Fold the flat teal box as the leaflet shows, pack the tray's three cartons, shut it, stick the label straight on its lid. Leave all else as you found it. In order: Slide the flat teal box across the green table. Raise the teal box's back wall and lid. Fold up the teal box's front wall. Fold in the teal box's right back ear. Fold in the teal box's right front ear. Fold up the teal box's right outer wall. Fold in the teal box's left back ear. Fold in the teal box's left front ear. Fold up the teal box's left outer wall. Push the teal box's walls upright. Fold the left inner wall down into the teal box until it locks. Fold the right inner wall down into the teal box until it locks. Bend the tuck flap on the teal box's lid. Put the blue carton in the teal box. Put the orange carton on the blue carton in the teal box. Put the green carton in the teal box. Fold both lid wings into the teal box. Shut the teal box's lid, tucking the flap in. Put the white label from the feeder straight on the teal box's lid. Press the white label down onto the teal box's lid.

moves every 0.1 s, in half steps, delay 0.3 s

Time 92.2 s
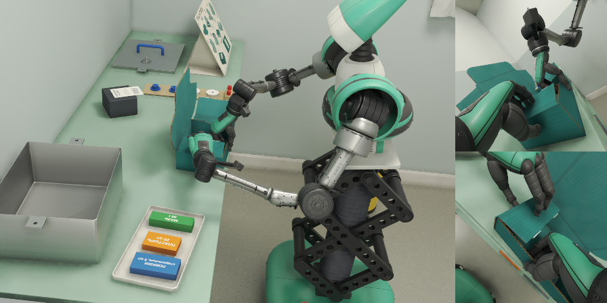C532 R515739639526597502404526489000t518538624i521551623m504548622r488549621l472552610e564709714 L497729616489573567504568427046t511488624i520427626m504428625r488434622l472431609e579727553

L493520513475508508500i500504499m500503499
L491520513471508510500t501493500
L491520513471508510500
L491520511471508510500
L490520507469508510500t499493499
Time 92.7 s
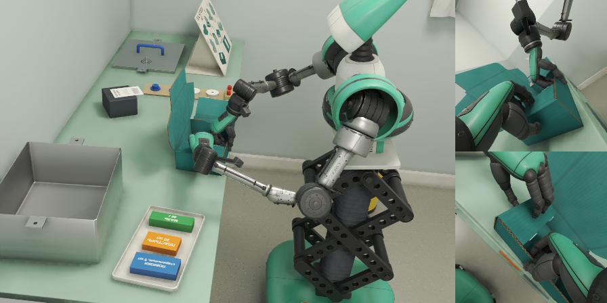C532 R515739639526597502404526489000t518538623i521551623m504548622r488549621l472552610e564709714 L496731616486583554496554416040t513484624i521429625m504429625r488434622l472431609e575724550

L490520507467506509500
L490520505467504509500
L490520503469504508500
L492520501468502506500t498494499i501504500m500502500r500502500l501502500
L494522500466502505500
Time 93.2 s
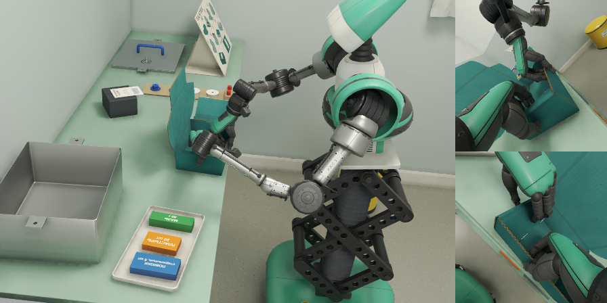C532 R515739639526597502404526488000t518538623i521551623m504548622r488549621l472552610e564709714 L495735617480594529487527405037t513482624i520430624m504430624r488434622l472431609e570719549

L494522500466502505500t499495500i500505500m500502500l500502500
L494522502466500505500t501494500i500505500m500502500r500502500l500502500
L494518498474500502500t501493500i500505500m500503500l500502500
L494510494490500499500t501491499i500505499m500504500r500503500l500503500
L495504492504500498500t501490498i500506499m500504500r500503500l500503500
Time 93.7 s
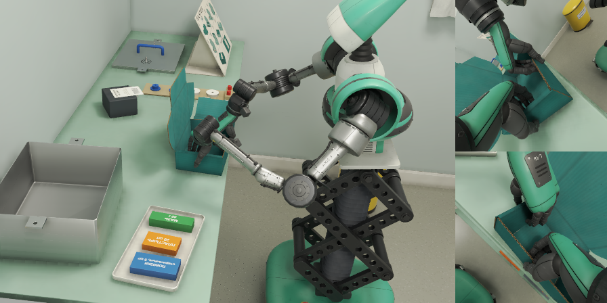C532 R515739639526597502404526488000t518538624i521551623m504548622r488549621l472552610e564709714 L493740617475597501485497401030t511478623i521433625m504432624r488436622l472433609e564715550

L495502492510500499500t501489498i500507499m500504500r500503500l500503500
L495502492512500499500t501489498i499508499m500504500r500503500l500503500
L496502494510500497500t501489497i499508498m500504499r500503500l500503500
L496502496510500497500t501488497i499509498m500504499r500503500l500503500
L496500498510500499500t501487497i500508498m500504499r500503500l500503500
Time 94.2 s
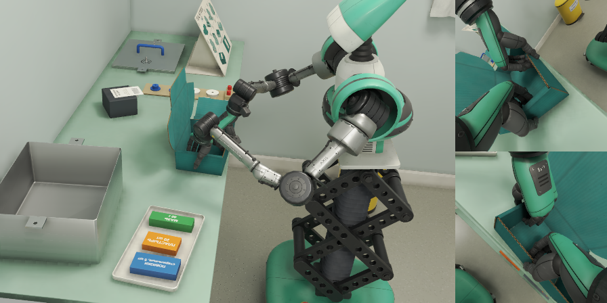C532 R515739639526597502404526488000t518538624i521551623m504548622r488549621l472552610e564709714 L493741615475597497485493401018t512471623i521438625m504438625r488440622l472438609e565715550

L498500498510500499500t501486496i500507498m500504499
L498502500510500497500t501484496i500507498m500504500r500503500l500503500
L498502500508502497500t502483495i500507498m500504499r500503500
Lt502483494i500507498r500503500l500502500
L498502504502500500500t502480493i499508498m500504499r500504498l500503500
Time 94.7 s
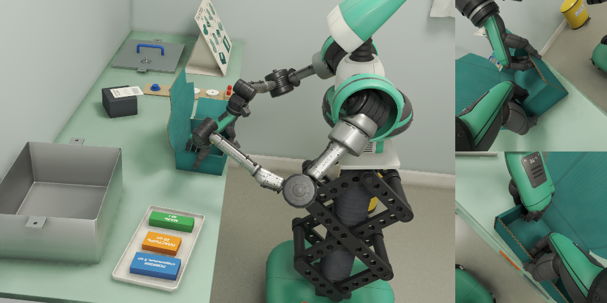C532 R515739639526597502404526488000t518538624i521551623m504548622r488549621l472552610e564709714 L493741614476597505485502401007t512467622i521445624m504444623r488444622l472442609e566716549

Lt502479493i499509497m500505499r501505498
Lt503478492l501502499
L496502502502500502500t503477491l501503499
L494502502503500510500t503476490i499509496m501505497
L490502501502500520500t502478492i499507497m501504498l501501500
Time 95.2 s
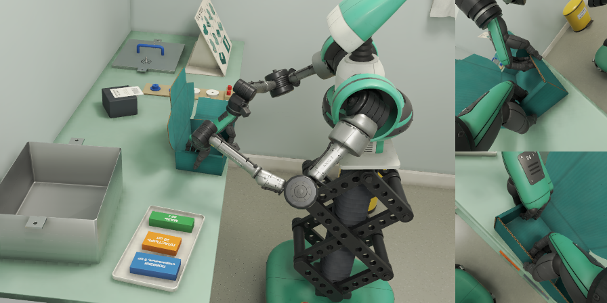C532 R515739639526597502404526488000t518538624i521551623m504548622r488549621l472552610e564709714 L493741614476597508485504401004t512466623i521447624m504446624r488446622l472445610e567716549

L484500499502500532500t501482494i500505498m500503499r500503499l501502499
L480500498503498538500t500484495
L478498496505498542500t500487495i500504498m500503498
L475498494505498544500t499488496i500503499l501502499
L473498492503498544500t498489497
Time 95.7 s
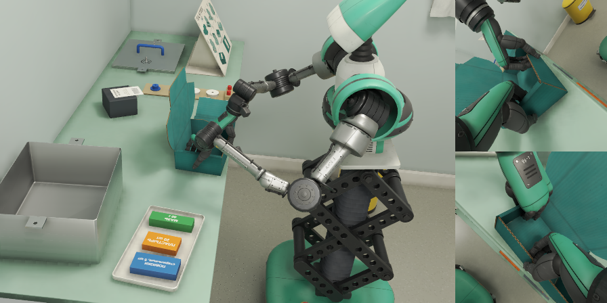C532 R515739638526597502404526488000t518539623i521552623m504548622r488549621l472552610e564709714 L491741614461592509484503401004t513466623i521447624m504446625r488445622l472445610e572719545

L473498490503496542500t497491497r501505498
L471498488503496542500t497492497l499502500
L473504488505496538500
L479510490504496526500t498493498r500506497l498502500
L483516489501496514500t498494498l498503499
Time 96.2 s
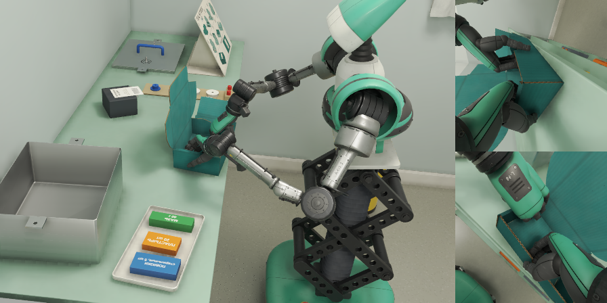C532 R515739638525597501404525488000t519540623i521553624m504549622r488549621l472552610e564709714 L487740615432572512483500401005t513464623i522445625m504444625r488444623l474444609e582722542

L483526489501498510500
L485532487t504492498i499506498m500503499r500504498l499503499
L487534487t504491498i499507498m500504499
L487534487501500510500
hold
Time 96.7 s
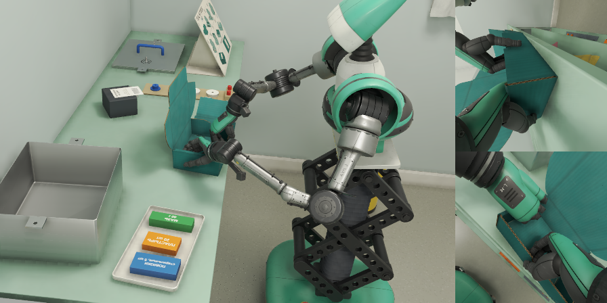C532 R515739638525597501404525488000t520541623i521554624m504550623r488549621l472552610e564708713 L485741615423562512485500401005t512465623i522445625m504444625r487444622l473445610e585724542

hold
R494504496500500500500
hold
hold
hold
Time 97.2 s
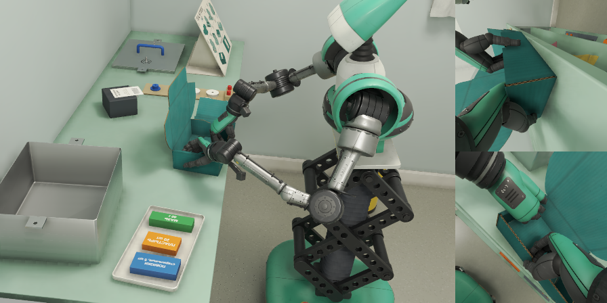C532 R515739638525597501404525488000t520542623i521555624m504551623r488549621l472552610e564709713 L485741615423563511485499401005t512464623i521445625m504444625r487444622l473445610e585724542

hold
R494502496500500500500
hold
hold
hold
